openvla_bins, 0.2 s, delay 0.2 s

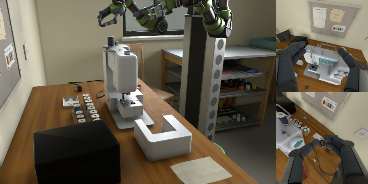R -176 -349 1145, -58 74 -35, -81 -46 37, 13, tips 0 -16 145, 12 12 146, -12 16 147. L 21 -306 895, -82 48 -31, -48 -29 83, 86, tips 0 52 146, 12 -51 146, -12 -51 146. Base. Camera 433, 0 -94 -34

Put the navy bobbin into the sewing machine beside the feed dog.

128 128 128 128 128 128 0 128 128 128 128 128 128 128 128 128 128 128 128 128 128 128 174 128 128 128 128 128 128 128 128 128 127 152 124
